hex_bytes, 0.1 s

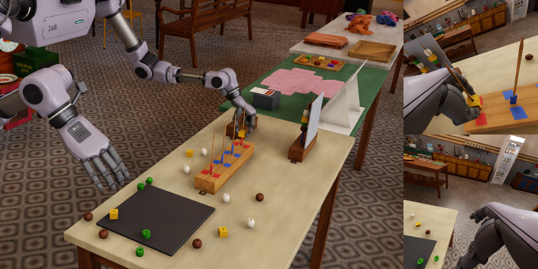R -188 524 906, 20 93 31, 75 6 -66, 96, tips 15 -12 123, 26 105 124, 5 106 125, -16 106 122, -40 102 103. L 204 750 1623, -10 97 -22, -97 -5 22, 12, tips 15 -28 124, 22 -65 125, 5 -45 63, -12 -42 56, -28 -40 51. Base. Camera 857, 2 43 90, 100 -6 0

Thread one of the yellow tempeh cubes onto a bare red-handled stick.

800800800800800800000800800800800800800800800800800800800800800800800800800800800800DC47FE80D7FF8027E7803800800800800800800800800800800800800
